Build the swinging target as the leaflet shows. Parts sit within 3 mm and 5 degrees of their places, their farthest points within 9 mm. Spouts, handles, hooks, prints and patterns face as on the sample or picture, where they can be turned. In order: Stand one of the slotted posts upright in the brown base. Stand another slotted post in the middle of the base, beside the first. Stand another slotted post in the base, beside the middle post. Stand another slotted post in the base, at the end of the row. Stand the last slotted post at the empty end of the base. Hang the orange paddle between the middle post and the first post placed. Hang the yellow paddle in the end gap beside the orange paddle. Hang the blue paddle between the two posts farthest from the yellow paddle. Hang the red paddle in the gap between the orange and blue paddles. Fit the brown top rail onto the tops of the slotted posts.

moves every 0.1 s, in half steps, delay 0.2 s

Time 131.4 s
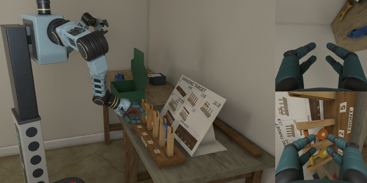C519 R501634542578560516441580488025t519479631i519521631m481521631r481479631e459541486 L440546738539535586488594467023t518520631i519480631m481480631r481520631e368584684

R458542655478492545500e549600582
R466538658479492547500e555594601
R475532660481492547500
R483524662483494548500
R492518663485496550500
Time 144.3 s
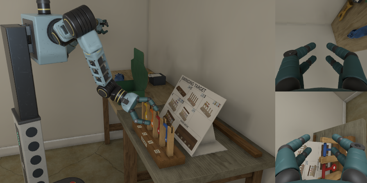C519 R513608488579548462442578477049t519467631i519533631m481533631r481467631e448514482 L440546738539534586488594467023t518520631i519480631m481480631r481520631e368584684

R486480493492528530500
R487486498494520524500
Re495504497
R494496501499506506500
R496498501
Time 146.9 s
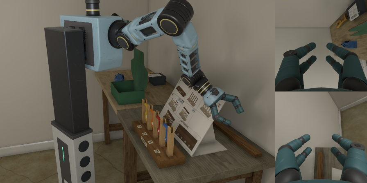C519 R600605476567560457427562472049t519467631i519533631m481533631r481467631e540511460 L485546711523534591494594466023t518520631i519480631m481480631r481520631e426584644

B524452516
B522457515
B518463513
B515469511
B511476508
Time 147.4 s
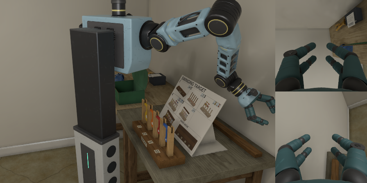C519 R631605476570560461429562468049t519467631i519533631m481533631r481467631e571511457 L502546704517534592496594466023t518520631i519480631m481480631r481520631e446584634

B508484506
B504492503
hold
hold
hold
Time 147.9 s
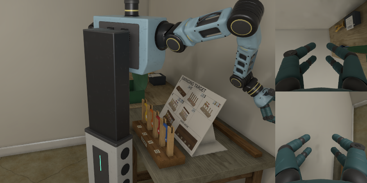C519 R643605477571560463429562466049t519467631i519533631m481533631r481467631e581511456 L508546701515534593497594466023t518520631i519480631m481480631r481520631e452584631

hold
hold
hold
hold
hold
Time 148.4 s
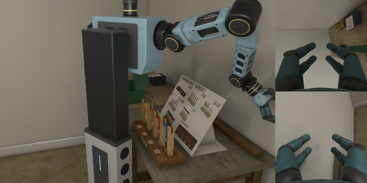C519 R642605477571560463430562466049t519467631i519533631m481533631r481467631e581511456 L508546702515535593497594465023t518520631i519480631m481480631r481520631e452584631

hold
R495496505497506507500
R492494512495512515500
R482496524495518525500
R473502538497522535500
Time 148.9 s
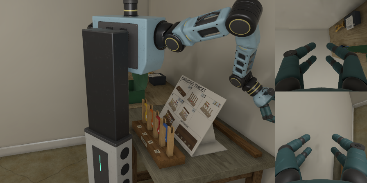C519 R642604477569561461428561467049t519467631i519533631m481533631r481467631e581512456 L508546702515535593497594465023t518520631i519480631m481480631r481520631e452584631

R459516561503522546500
R450532585511518553500
R445546605517512554500
R448556616522506551500
R451560622527500546500
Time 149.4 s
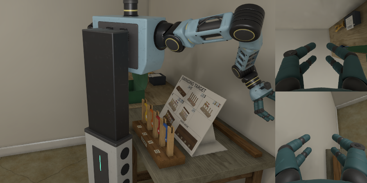C519 R635608488544577454410538478049t519467631i519533631m481533631r481467631e587520458 L508546702515535593497594465023t518520631i519480631m481480631r481520631e452584631

R455564623533496540500
R459566622534492536500
R461568624535490532500
R466570625536486527500
R469570622536486526500
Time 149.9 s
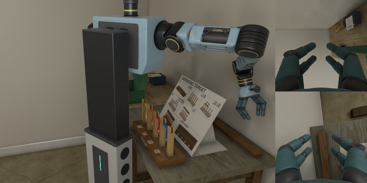C519 R626621513518594471403513482049t519467631i519533631m481533631r481467631e595536465 L508546702515535593497594465023t518520631i519480631m481480631r481520631e452584631

R474572615535484522500
R478570604532486518500
R485564580525488513500
R493552556518492509500
R498534529
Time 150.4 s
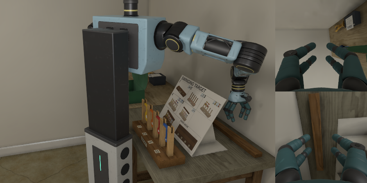C519 R620636537503600494403501474049t519467631i519533631m481533631r481467631e598550475 L508546702515535593497594465023t518520631i519480631m481480631r481520631e452584631

R498518513
hold
hold
hold
R500522502
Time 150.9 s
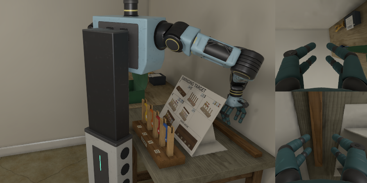C519 R619642543500600500404500471049t519467631i519533631m481533631r481467631e598554477 L508546702515535593497594465023t518520631i519480631m481480631r481520631e452584631

R503546505
R506570509e500536533
R508580509
R508576509
R505564505
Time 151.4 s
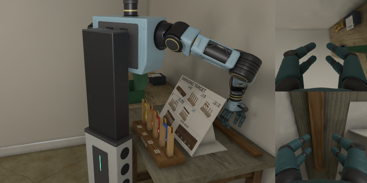C519 R621651544499600500404499471049t519467631i519533631m481533631r481467631e598559481 L508546702515535593497594465023t518520631i519480631m481480631r481520631e452584631

R502554502
R502544500
R500528500
R500514500
hold
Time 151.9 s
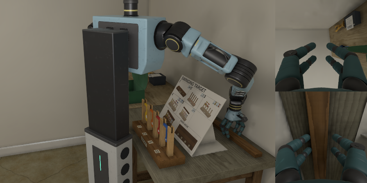C519 R622662545500600500404500471049t519467631i519533631m481533631r481467631e597565486 L508546702515535593497594465023t518520631i519480631m481480631r481520631e452584631

Rt500505500i500495500m500495500r500505500
hold
Ri500495500m500495500r500505500
Rt500499500i500495500m500495500r500505500
Ri500495500m500495500r500505500
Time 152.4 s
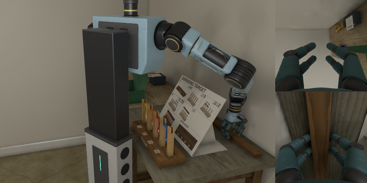C519 R622663545500600500404500471041t519471631i519529631m481529631r481471631e597565487 L508546702515535593497594465023t518520631i519480631m481480631r481520631e452584631

Ri500495500m500495500r500502500
Rt500501500i500499500m500499500
Rt500512498i500483495m500483495r500518495
Rt500523493i500468486m500468486r500534486
Rt500529488i500458476m500458476r500544476
Rt500527489i500459477m500459477
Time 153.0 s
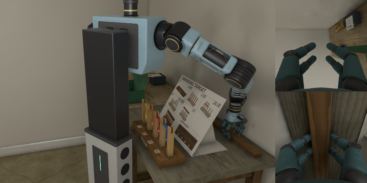C519 R622663545500600500404500471034t519474630i519524631m481524631r481474631e597565487 L508546702515535593497594465023t518520631i519480631m481480631r481520631e452584631

Rr500542477
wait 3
R498474500
R496448499500498500500
R491418496
R484398491502496500500
R476378484504492501500
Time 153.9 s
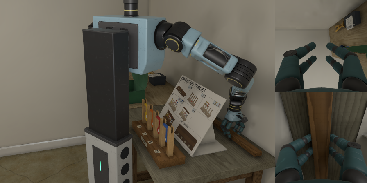C519 R622659545500600500404500471033t519474630i519524631m481524631r481475631e597562484 L508546702515535593497594465023t518520631i519480631m481480631r481520631e452584631

R469362480504490501500
R467352476505488503500
R468348474505488503500
R475346474504490501500
R481346475504492501500
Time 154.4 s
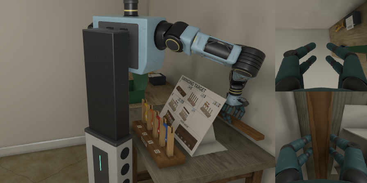C519 R617633542500600503406501466033t519474630i519524631m481524631r481475631e597545472 L508546702515534593497594466023t518520631i519480631m481480631r481520631e452584631

R487346476502494502500
R495346476502494502500
R504352477502494500500
R514364477
R522392479500496498500
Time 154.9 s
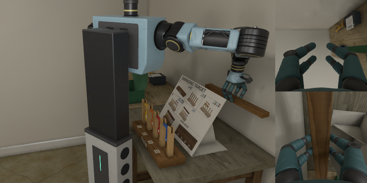C519 R615603537500600505408502461033t519474630i519524631m481524631r481475631e592528462 L508546702515534593497594466023t518520631i519480631m481480631r481520631e452584631

R526422485498496498500
R520454490498496498500
hold
hold
R498496498
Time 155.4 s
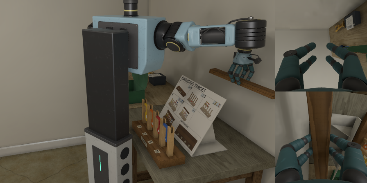C519 R619585534501600505409503458033t519474630i519524631m481524631r481475631e590525460 L508546702515535593497594465023t518520631i519480631m481480631r481520631e452584631

hold
hold
hold
hold
B497504498
B492510495
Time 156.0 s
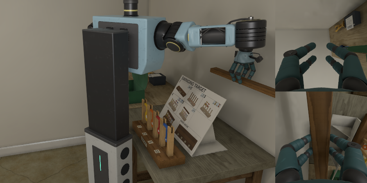C519 R620585534501600505409503458033t519474630i519524631m481524631r481475631e590525460 L508546702515535593497594465023t518520631i519480631m481480631r481520631e452584631

B486518491
B481526488
B475533485
B471538483
B467544480
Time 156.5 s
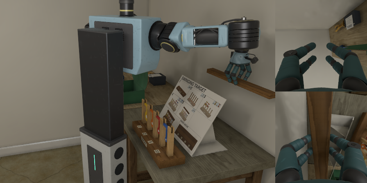C519 R609585530501600505408503461033t519474630i519524631m481524631r481475631e574524457 L502546702518534592496594466023t518520631i519480631m481480631r481520631e442584633

B464549478
B461552476
B460554474
B459556473
B458557474
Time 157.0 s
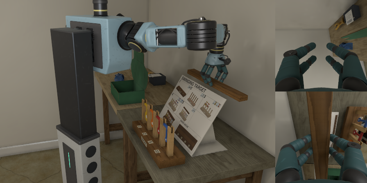C519 R577585524501600505405503468033t519474630i519524631m481524631r481475631e535525454 L484546703525535591493594466023t518520631i519480631m481480631r481520631e419584639

B458556474
B460555475
B462552476
B464548478
B467543480
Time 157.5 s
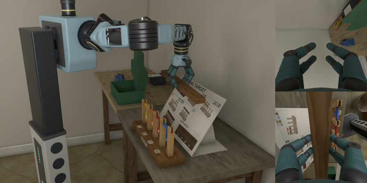C519 R539584519502600505403503477033t519474630i519524631m481524631r481475631e491525454 L464546706533534588490594467023t518520631i519480631m481480631r481520631e393584649

B472538482
B476532485
B481525488
B486517492
B493510495
